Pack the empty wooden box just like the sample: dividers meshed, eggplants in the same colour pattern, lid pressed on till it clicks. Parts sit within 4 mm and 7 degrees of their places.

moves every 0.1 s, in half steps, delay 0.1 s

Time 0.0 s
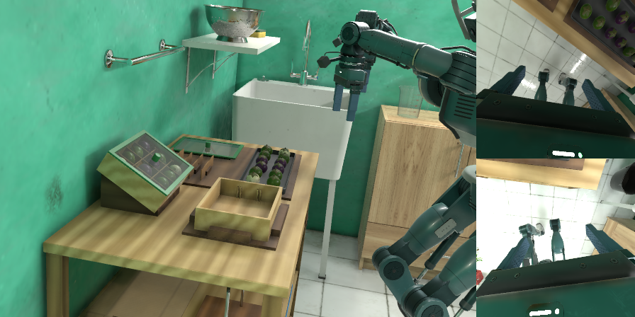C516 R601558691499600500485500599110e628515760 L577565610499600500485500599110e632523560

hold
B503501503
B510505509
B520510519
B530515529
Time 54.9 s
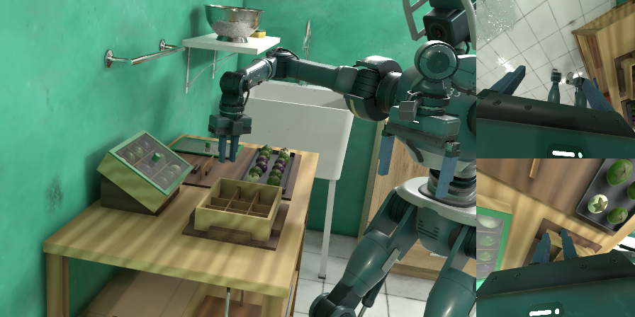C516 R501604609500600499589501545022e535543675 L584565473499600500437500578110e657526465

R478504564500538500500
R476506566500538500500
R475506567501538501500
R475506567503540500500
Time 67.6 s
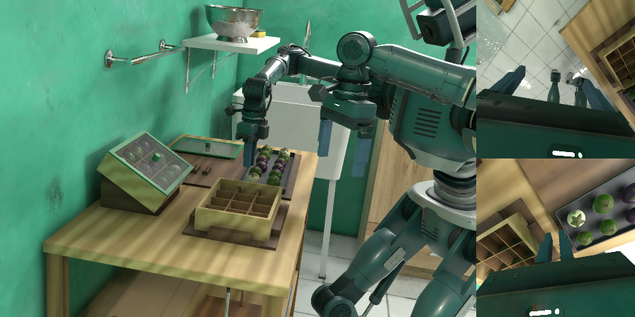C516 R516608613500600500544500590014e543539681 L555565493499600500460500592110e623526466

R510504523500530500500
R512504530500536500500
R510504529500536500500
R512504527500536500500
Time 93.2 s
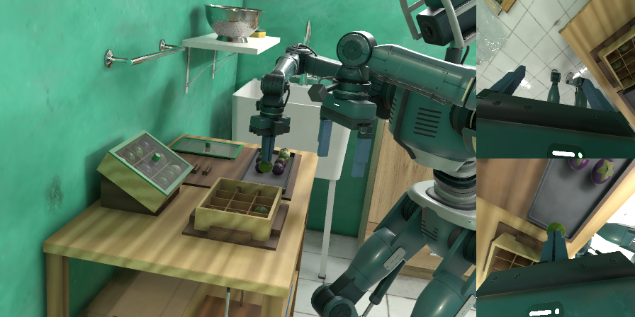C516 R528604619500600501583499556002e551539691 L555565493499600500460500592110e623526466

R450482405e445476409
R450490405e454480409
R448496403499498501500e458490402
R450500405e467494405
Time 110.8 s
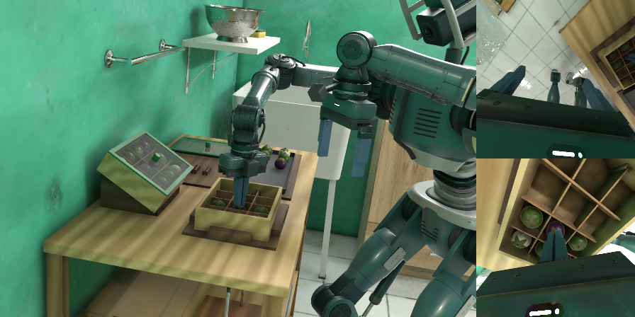C516 R511616560500600500583500556002e531542629 L555565493499600500460500592110e623526466

hold
R500500500500500500512
hold
hold
hold
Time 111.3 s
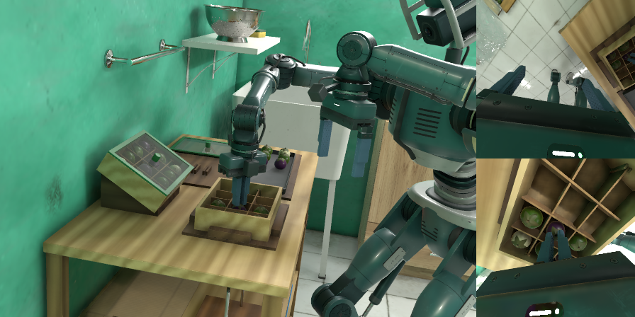C516 R511616560500600500583500556014e531542629 L555565493499600500460500592110e623526466

R499496501
R500478506
R502462517
R508464547e500466552
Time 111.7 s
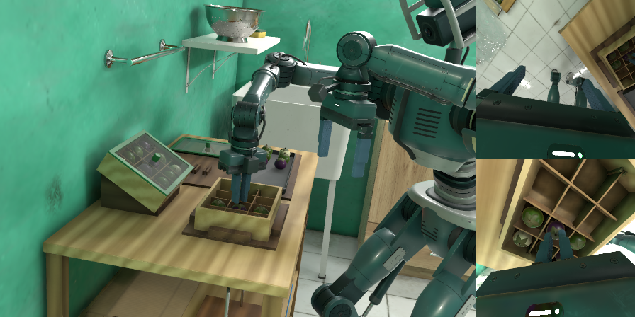C516 R511613561500600500583500556014e531541629 L555565493499600500460500592110e623526466

R511478580e500472582
R515492601
R516500608
R516500608
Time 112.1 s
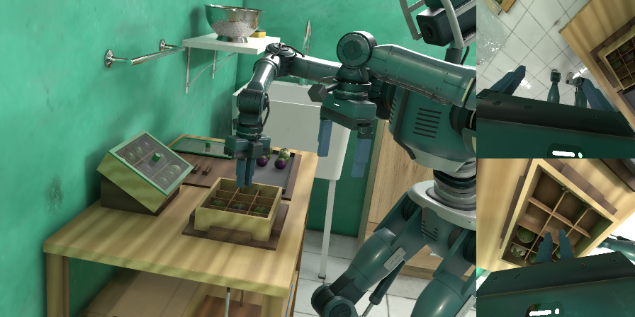C516 R513609578500600500583500556014e531536645 L555565493499600500460500592110e623526466

R517502607
R516502608
R516502608
R516500608e547504598
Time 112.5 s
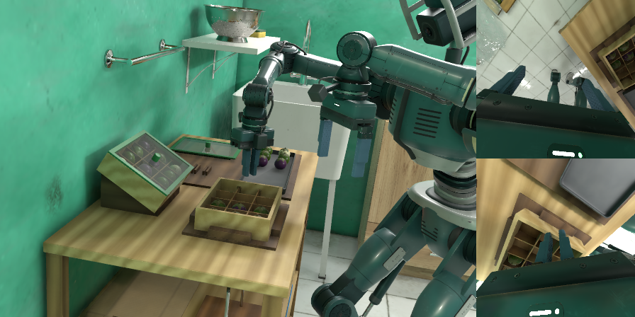C516 R517609600500600499583500556014e536536667 L555565493499600500460500592110e623526466

R517502607e555504594
R519502608
R517502607
R516502608
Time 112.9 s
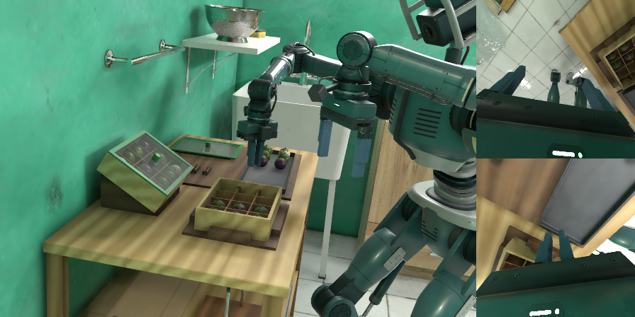C516 R521609623500600499583501556014e548538688 L555565493499600500460500592110e623526466

R516502608
R516500608
R516500605
R515502601
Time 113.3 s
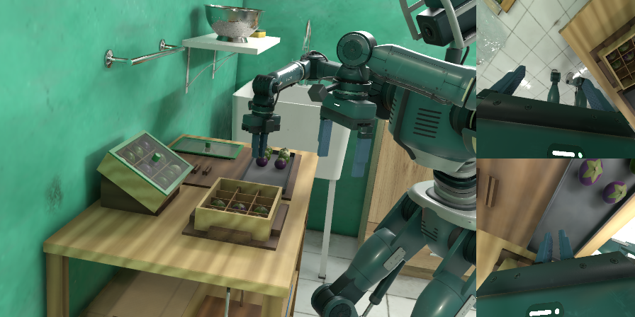C516 R525610646500600499583500556014e566545704 L555565493499600500460500592110e623526466

R514502594
R513500581
R512500568
R508500555e543522511
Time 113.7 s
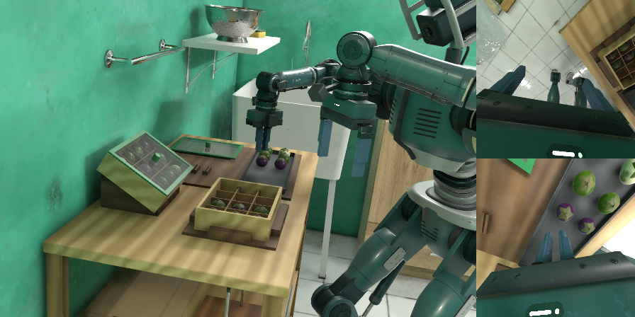C516 R528610664500600499583500556014e583552713 L555565493499600500460500592110e623526466

R507502543
R502502523501500501500
hold
hold
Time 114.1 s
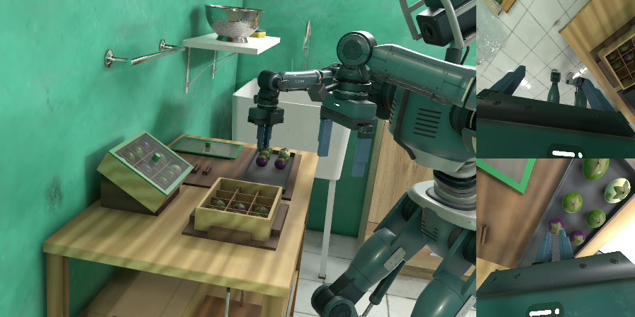C516 R529610671500600500583500556014e590555714 L555565493499600500460500592110e623526466

hold
R503516500
R503532500
R503538500
